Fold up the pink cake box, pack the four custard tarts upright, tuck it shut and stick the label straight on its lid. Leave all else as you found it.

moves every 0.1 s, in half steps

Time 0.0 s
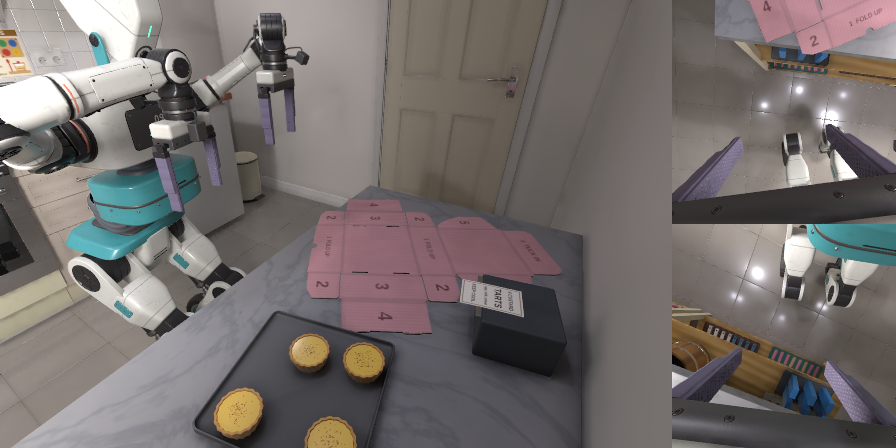C530 R425579423500600500530500596128e386523359 L464563487500600500470500405128e446509559

hold
R500494500 L500494500
R500480500e500482500 L500480500e500482500
R500464500e500464500 L500464500e500464500
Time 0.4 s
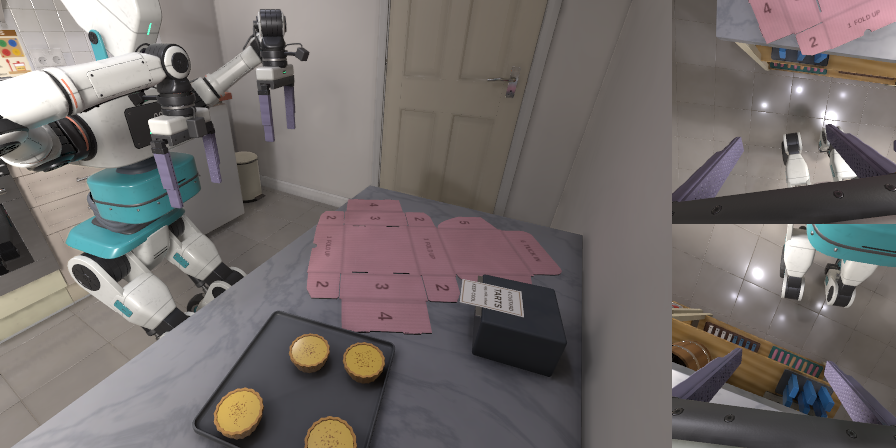C530 R425576423500600500530500596128e386522359 L464560487500600500470500405128e446508559

R500456500e500456500 L500456500e500456500
R500458500e500458500 L500458500e500458500
R500466500e500462500 L500464500e500460500
R500480500e500476498 L500480500e502474502
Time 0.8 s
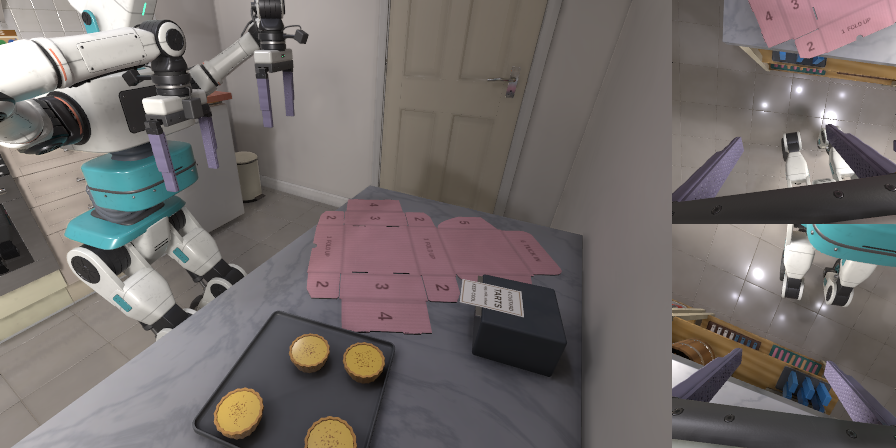C530 R425567423500600500530500596128e386512359 L464551487500600500470500405128e446498559

hold
hold
hold
hold
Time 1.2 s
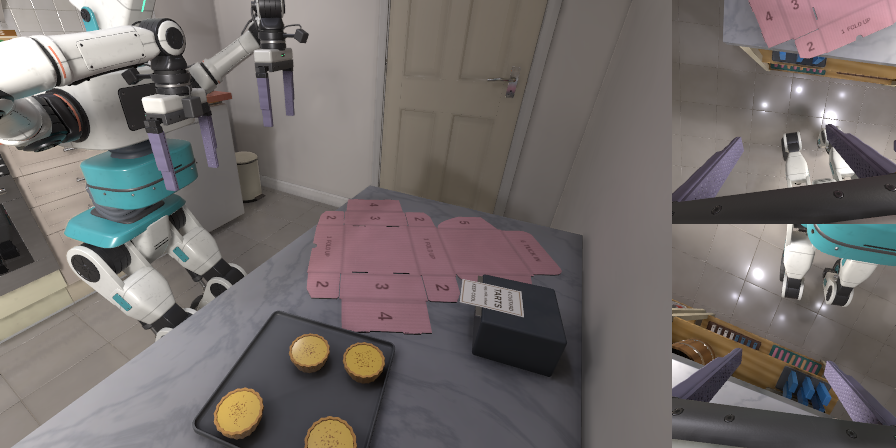C530 R425567423500600500530500596128e386512359 L464551487500600500470500405128e447497559

hold
B501500503
B503500509
B506500518
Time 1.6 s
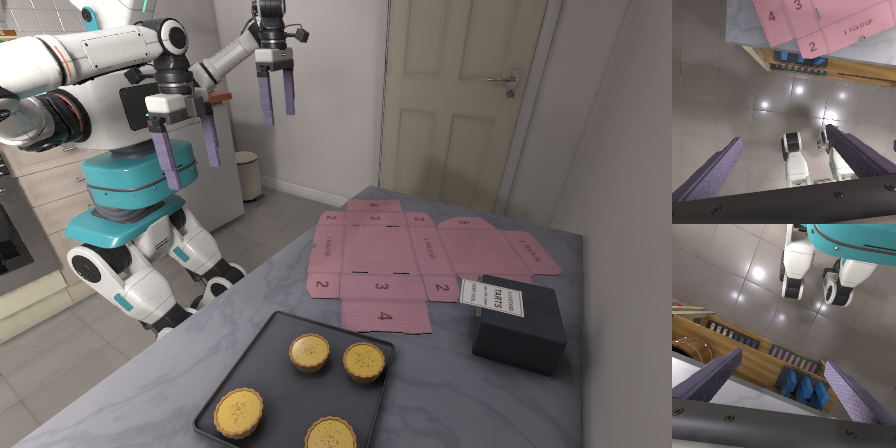C530 R427567424500600500528500596128e388512360 L465551489500600500472500404128e446497560

B509500528
L500500502 B512500537
R502500502 B515501545
B518501552
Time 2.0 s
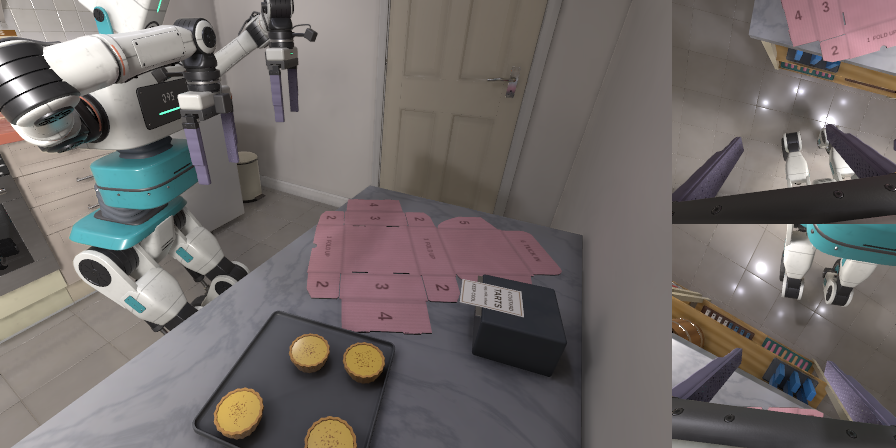C530 R439567432500600500516500599128e406511363 L469551501500600500484500401128e442497568

B520501559
B521501565
L500500502 B522502570
B524502574
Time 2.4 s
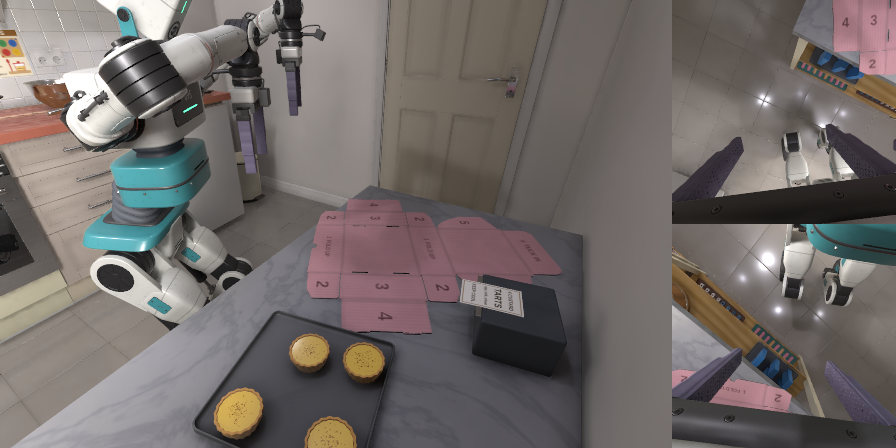C530 R457567449500600500495500600128e438511374 L472551522500600500504500400128e433497582

B525502577
B526502578
B526502579
R500500502 B526502580
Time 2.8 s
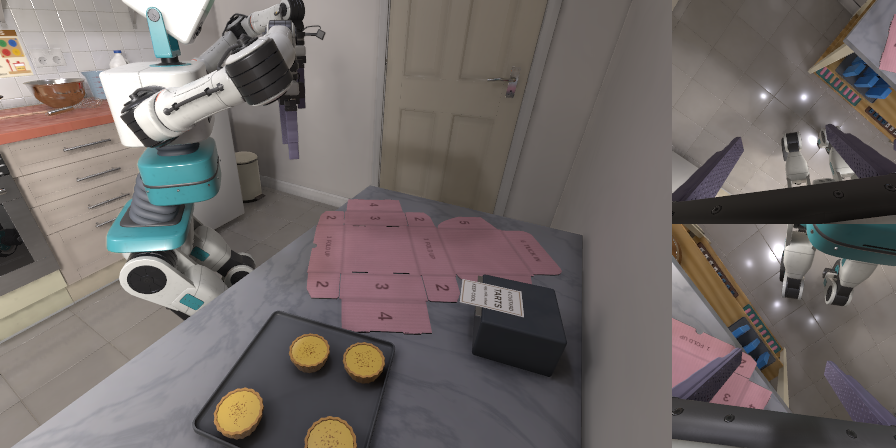C530 R474567473500600500471500596128e473511395 L470551548500600500528500404128e418497596

B526502578
B525501575
B523501572
B522501568
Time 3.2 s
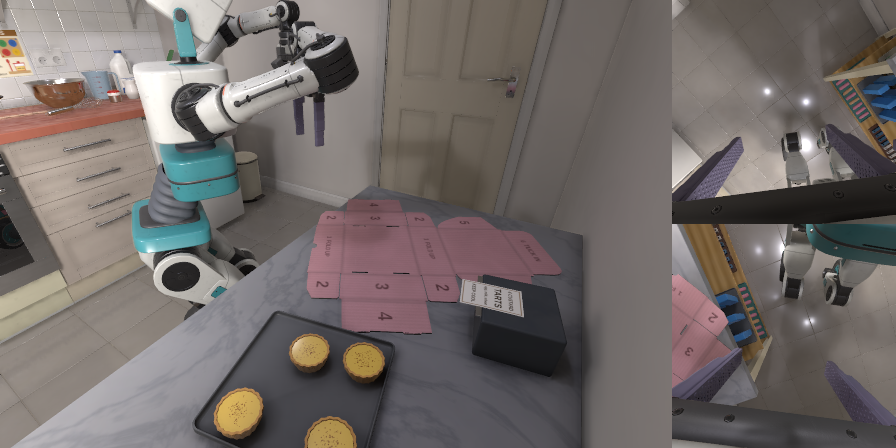C530 R484567499500600500450500587128e501511423 L463551571500600500550500413128e401497606

B521501562
B519501556
R500500498 B516501549
B513501541
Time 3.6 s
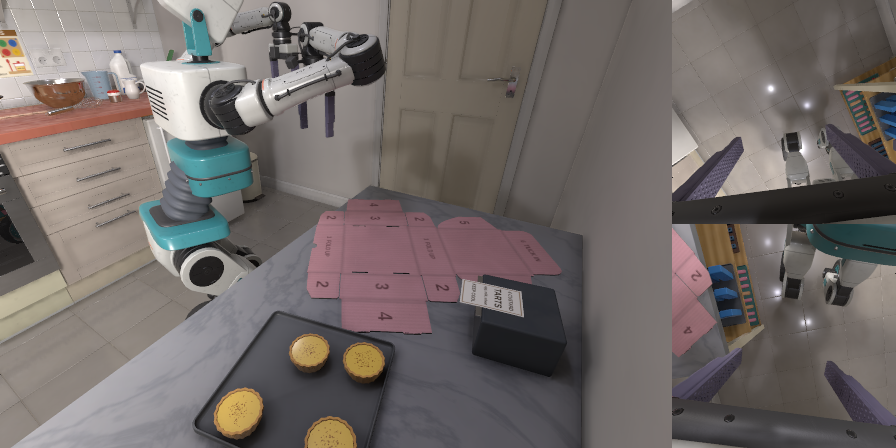C530 R487567518500600500437500577128e518511449 L455551586500600500563500423128e387497611

L500500498 B510501532
B508500524
R500500498 B505500515
L502500498
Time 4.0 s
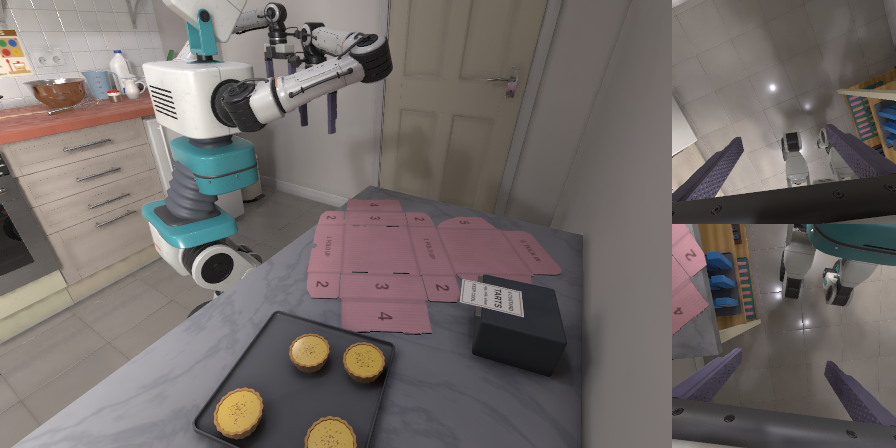C530 R488567526500600500432500573128e524511460 L451551591500600500568500427128e380497612

B501500497
B502500489
B503500482
B504500474
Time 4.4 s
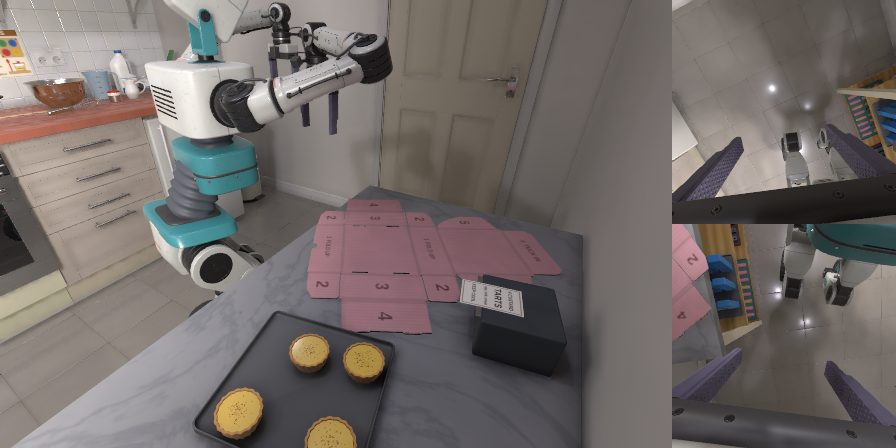C530 R489567523500600500435500576128e523512457 L456551590500600500565500424128e384497613

R500500498 B506500467
B507499461
L502500500 B509499454
B510500448
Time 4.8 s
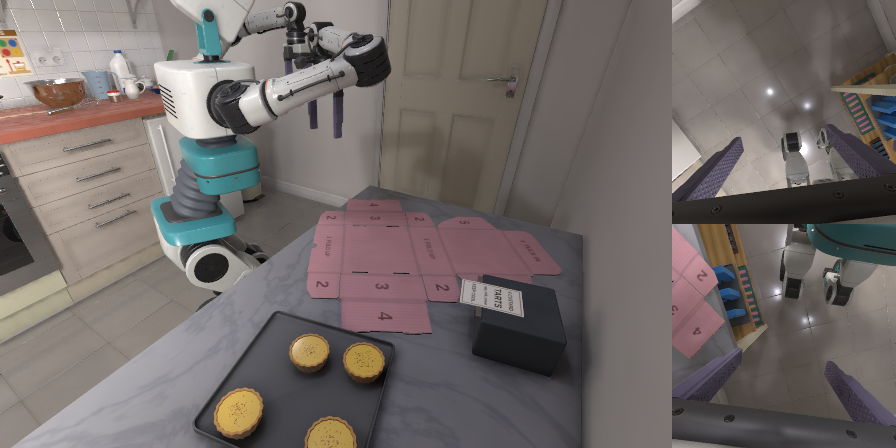C530 R495567513500600500445500584128e520512444 L471551584500600500555500416128e401497616

B510500442
R500500500 L500500500 B511499437
B512499433
R502500498 L502500498 B512499429
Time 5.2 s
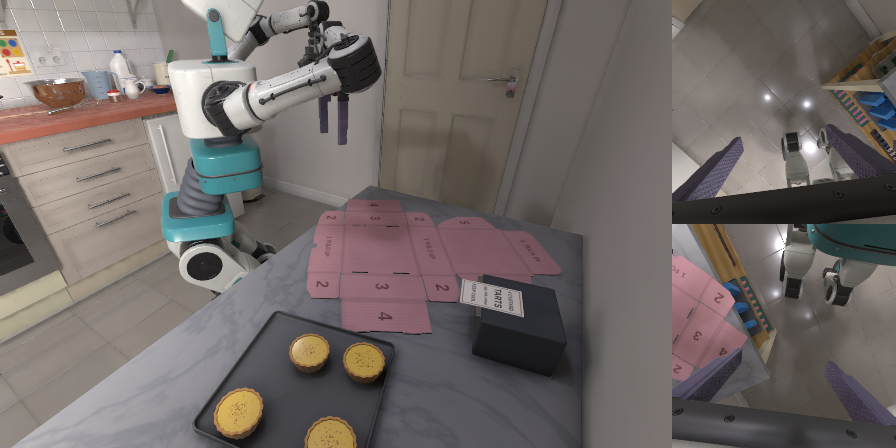C530 R501567497500600500463500593128e513512425 L491551571500600500537500407128e428497616

B513499425
B514499422
B514499421
B514499419
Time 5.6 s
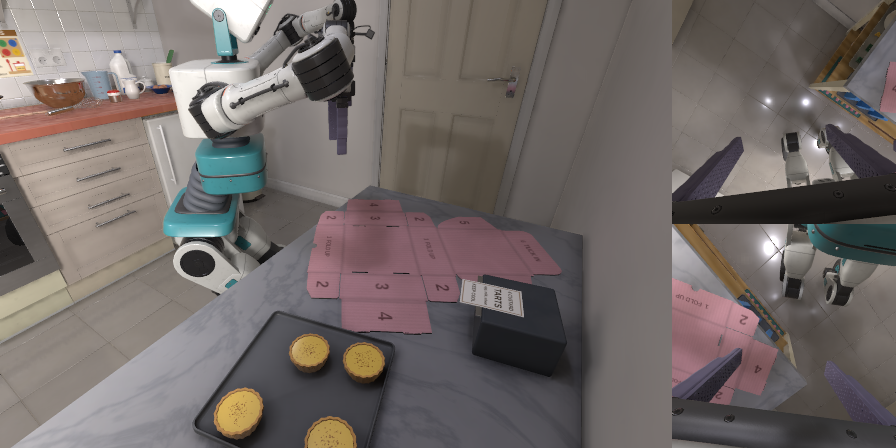C530 R504567476500600500486500599128e498512404 L512551550500600500514500401128e462497609

B514499418
B515499418
B515499419
B514499420
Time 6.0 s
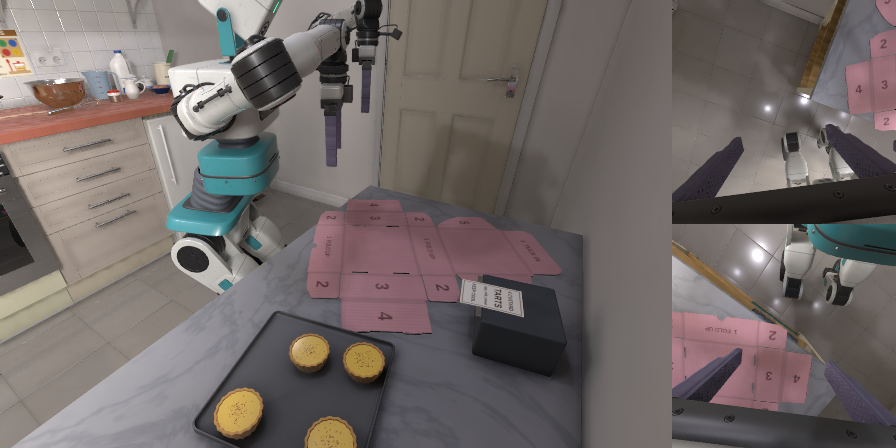C530 R501567454500600500511500599128e478512386 L528551524500600500488500401128e494497594

R498500500 B513499422
B513499425
B513499428
B512499432
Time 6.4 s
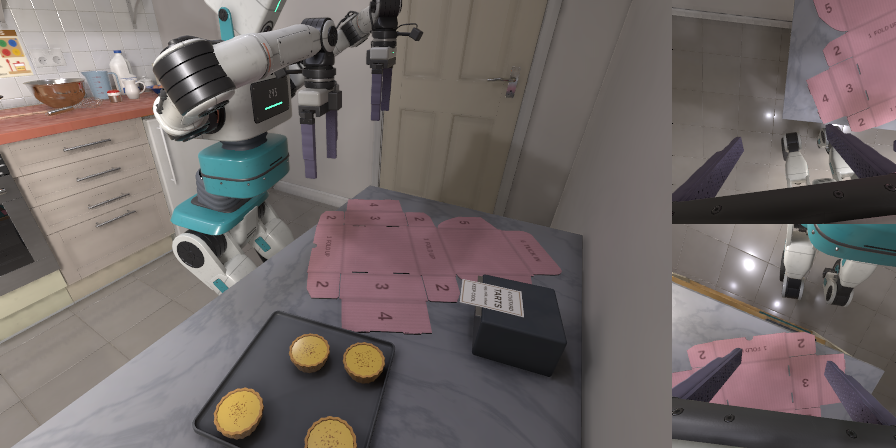C530 R494567436500600500534500594128e455512375 L536551498500600500466500406128e519497573

B511499437
B510500442
B509500447
B509500453
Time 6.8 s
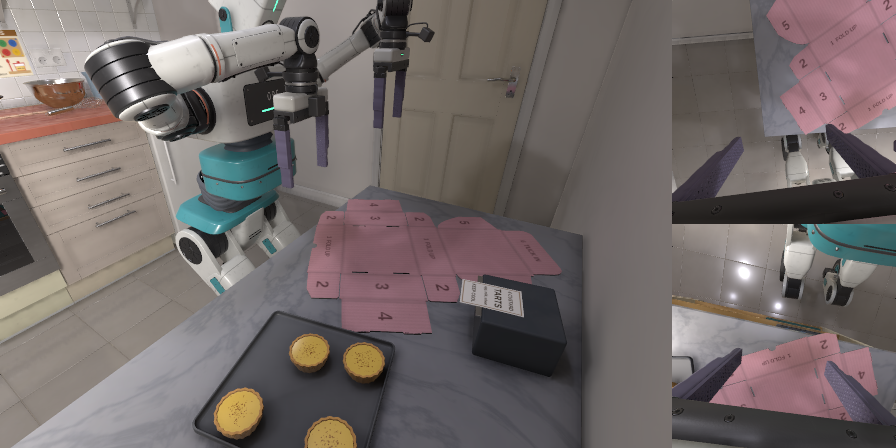C530 R486567423500600500550500587128e436512370 L538551477500600500450500413128e535497553

B508500459
R502500500 B506500466
L500500502 B504499474
B503500481
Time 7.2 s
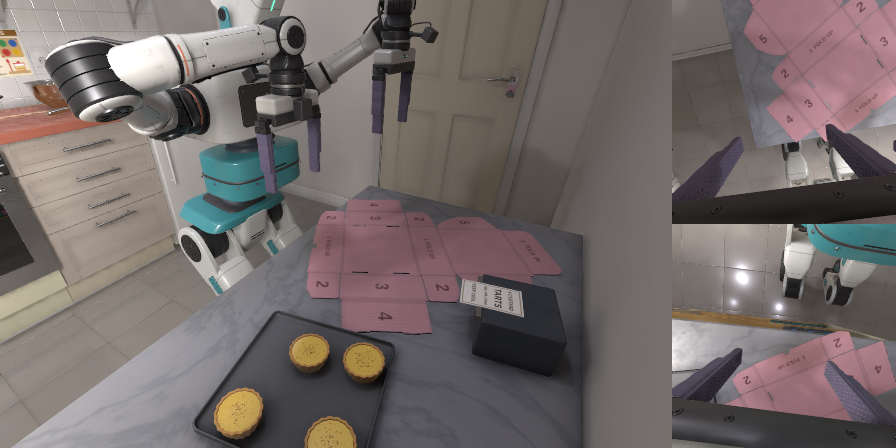C530 R481567416500600500558500582128e425512368 L538551465500600500442500418128e543497540

B502500488
R502500502 L502500502
hold
hold
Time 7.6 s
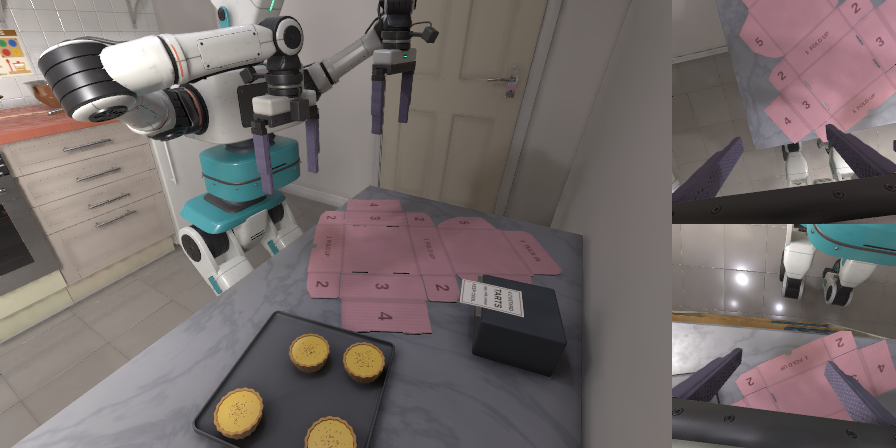C530 R480567416500600500559500581128e423512368 L538551464500600500441500419128e544497537

hold
hold
R503506490500496500460 L494508501500496500460
R507514479500492500460 L486520500500492500460
R514526458500488500460 L474540500502488500460
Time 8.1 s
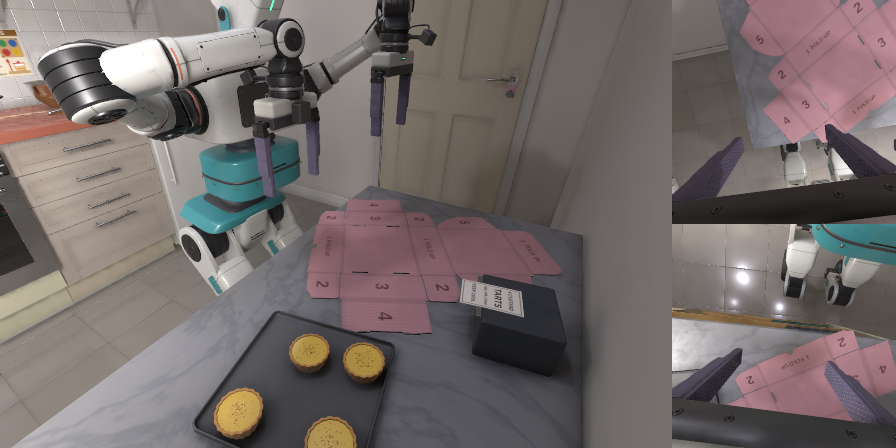C530 R481568414500600500556500583124e422513367 L536553464500600500443500418115e545497538

R523538439498482500460 L462556501502482500460
R529550421498474500460 L448572499500476500460
R533556412498470502460 L439584499502470500460e502504484
R534560406498470502460 L435590501502468500460e500502474
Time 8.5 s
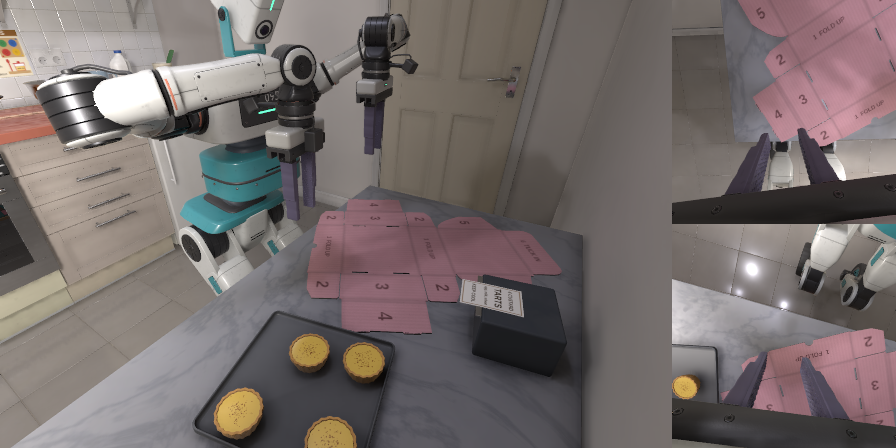C530 R487579397499600500540501591044e420521365 L525568464500600502459502409035e546499535

R534560404496470499460 L435590501502468500465e503508466
R534560404496468499477 L435590501502468500500e502510458
R534558406496470499500 L437588501500470500500e499510451
R530552415496474497500 L443576500500474500500e497510451
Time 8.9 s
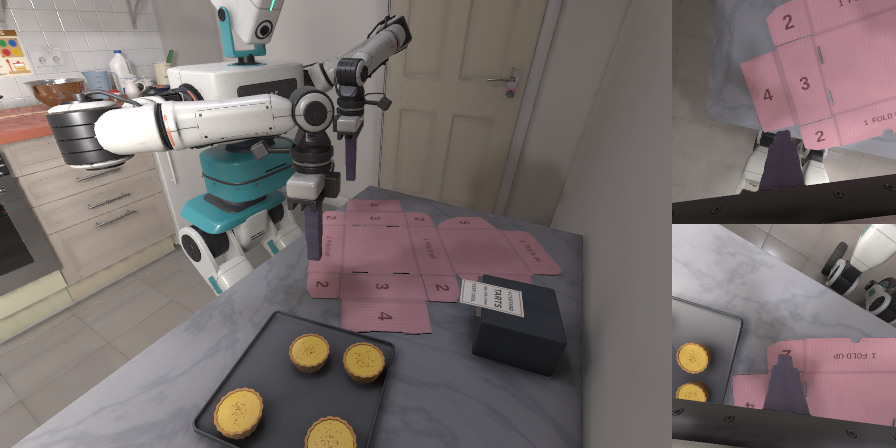C530 R494592376499600498518502598000e421528364 L511589464501600503482503402000e545501526

R528542431496478497500 L453562501500478500500e496510455
R521528452498484500500 L469544502500484502500e498510471
R512516471498490500500 L482526499500490502500
R506508487 L492510501
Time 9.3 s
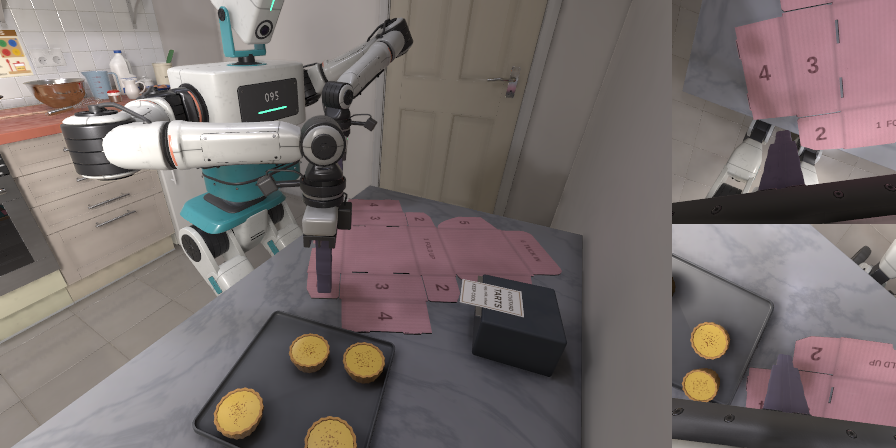C530 R498599365499600497506503600000e423531364 L504599464500600504494504400000e545502518

R503502496498498498500
L500500500
hold
hold
hold
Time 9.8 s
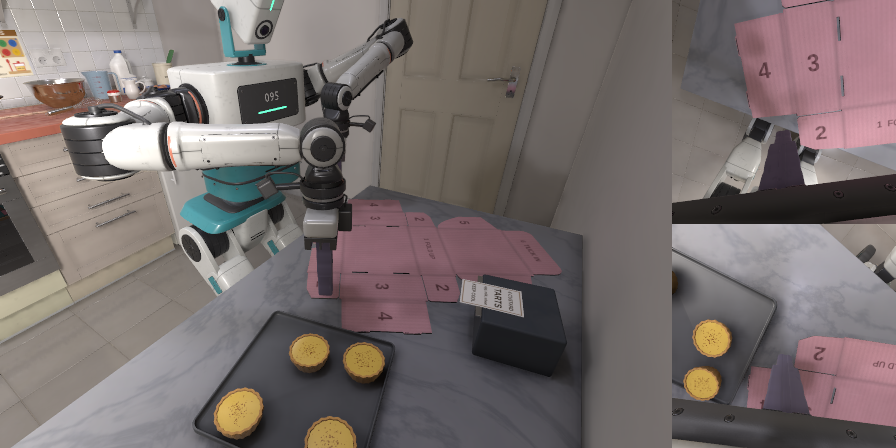C530 R498599365500600496505504600000e423531364 L503599464500600503495503400000e545503518

R500508500 L500508498
R500518502 L501518496
R500532502 L499530496
R499538504 L499538496
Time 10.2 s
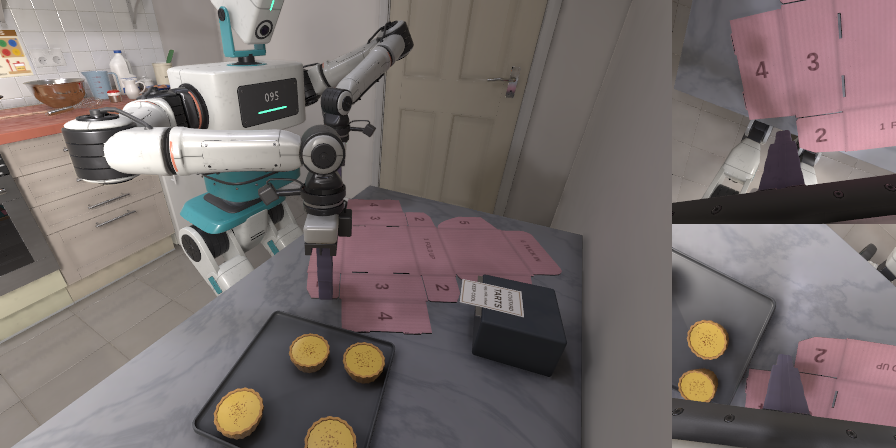C530 R498603365500600496505504600000e423533364 L503603464500600503495503400000e545505516

R498532502 L499534496
R498524502 L500524498
R500516500 L500516500
R500512500 L500512500
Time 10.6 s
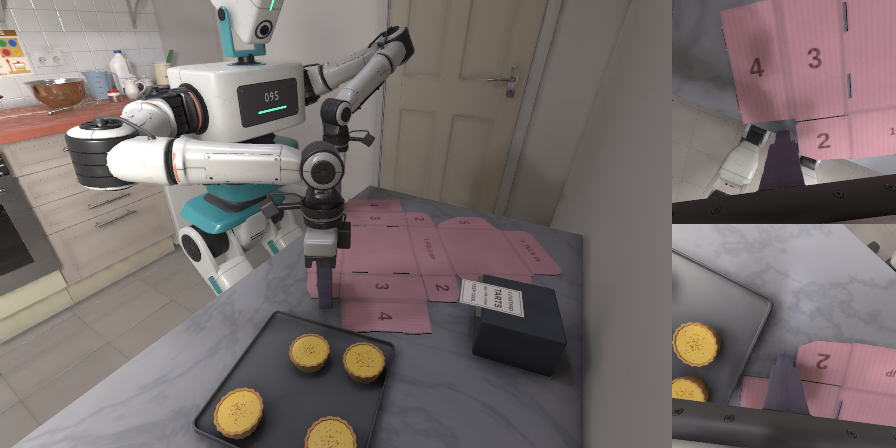C530 R498608365500600496505504600000e423535364 L503608463500600503495503400000e546507513

hold
hold
R501512504 L501510496
R501510506 L499510492
R500508512 L500508488
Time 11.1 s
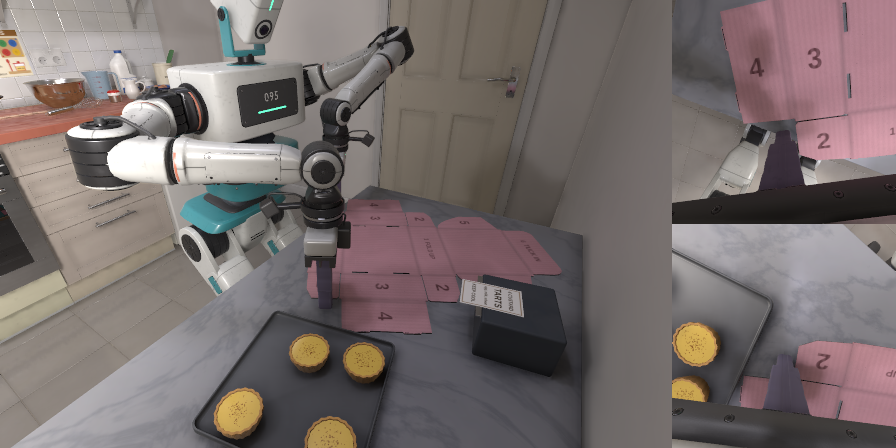C530 R498608365500600496505504600000e423535364 L503608463500600504495504400000e545507513

R502506516 L499506482
R501504518 L499504478
R500502514 L499502480
L499502490
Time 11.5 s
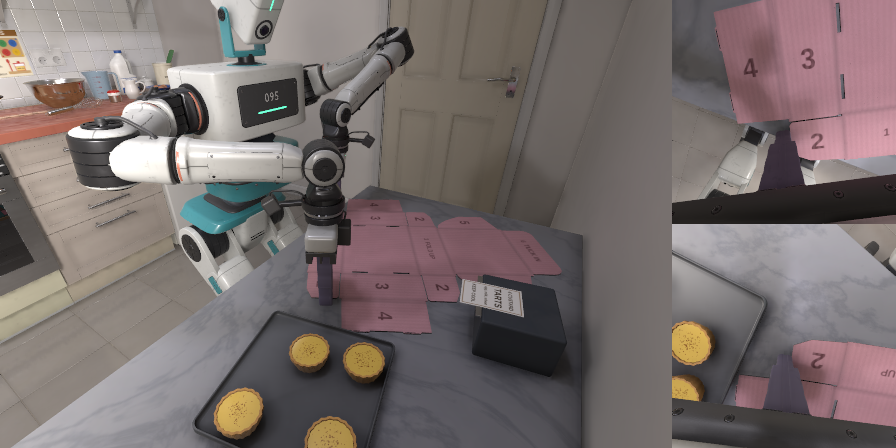C530 R498608367500600496505504600000e423535364 L503608461500600504495504400000e545508511

hold
R501502506
hold
R501502508 L501502494
R498502514502504500500e500494500 L508502501498502500500
R494502525502508500500e496494499 L519502511498508500500
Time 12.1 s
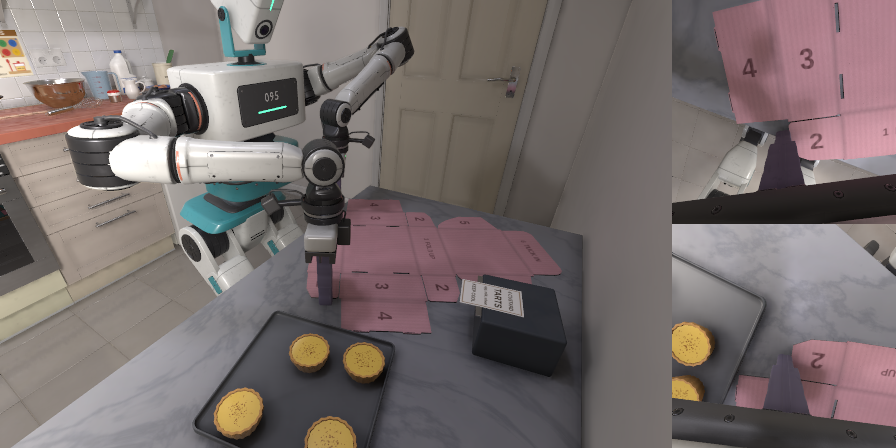C530 R498608368500600495507505600000e423535364 L503608461500600504494504400000e545508511

R490502545504512501500e494496499 L536502529498514500500
R487502563504518501500 L552502544498518500500
R487502575504522501500 L561502551498522500500
R484502581504524501500 L565502552500526500500e514504583
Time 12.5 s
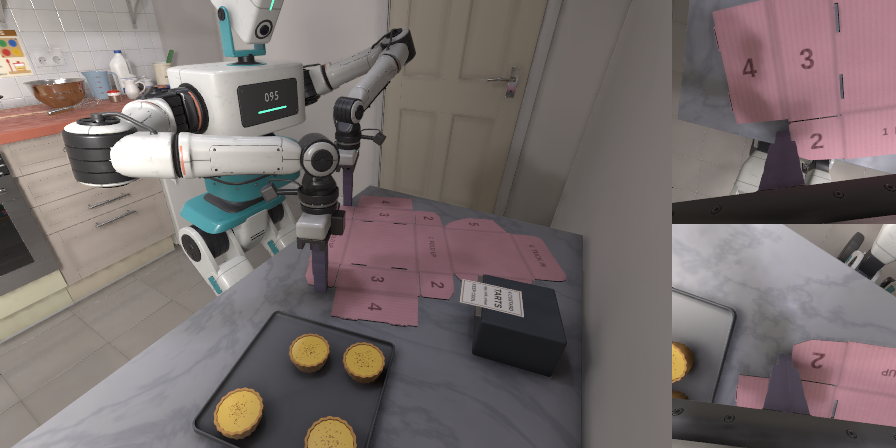C530 R495608378500600495520505598000e423534364 L513608470500600503481503402000e549509525

R486502585504526501500 L568502550500526500500
R488502587504526501500 L570502550500526498500
R491502590506526499500 L570502548500526498500
R491502590506526499500 L568502544500524498500
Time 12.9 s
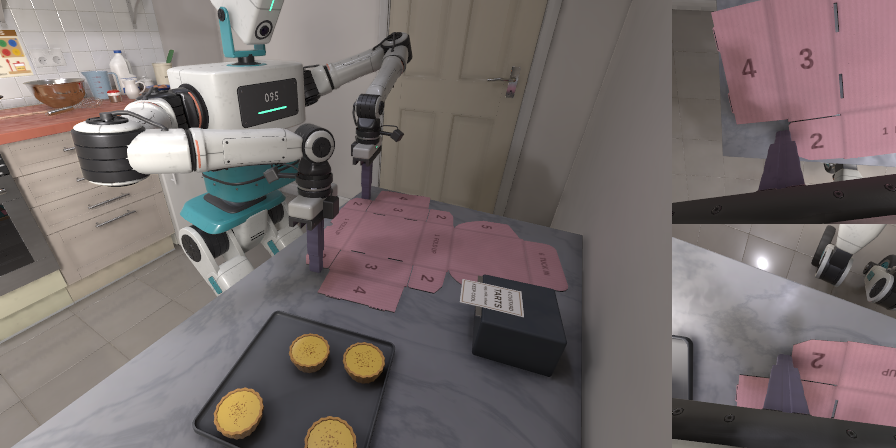C530 R492608394499600495539505592000e426534364 L527608481501600503461503408000e551512544

R496502586504524501500 L565502540500524500500
R499502579504520501500 L558502534500522500500
R499502561504514499500 L543502524500516500500
R500502542504510499500 L526502514500510498500e500520526
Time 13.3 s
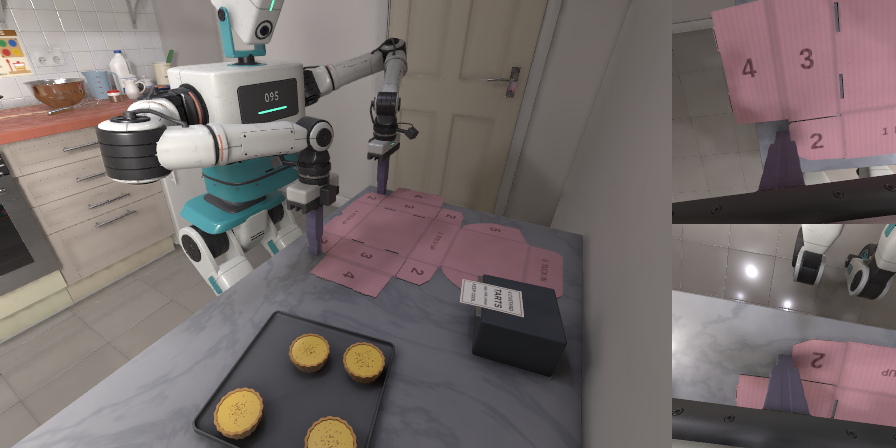C530 R491608408498600495552505585000e432534366 L539608488501600503448503415000e550515556

R503502525 L513502506
hold
hold
R503502508
R503500508
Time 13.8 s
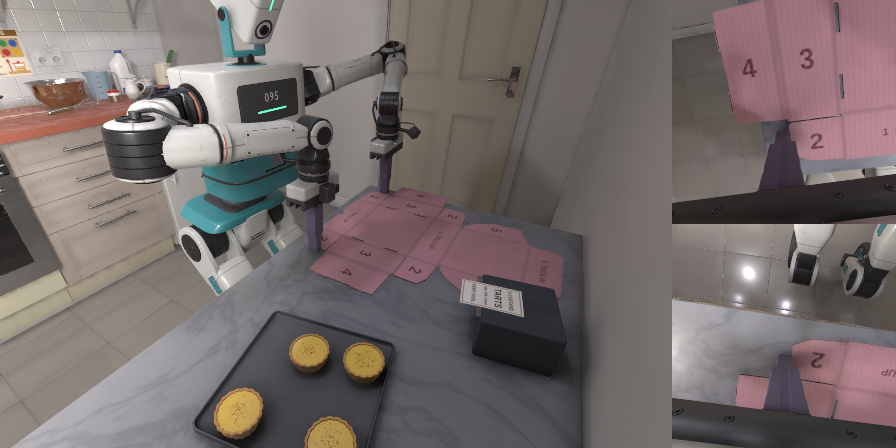C530 R491608411498600496554505584000e434534367 L541608489502600504446504416000e550517558

R501496508 L498496498
R501488508 L494490497
R501476508 L489478492
R503468510 L487468490
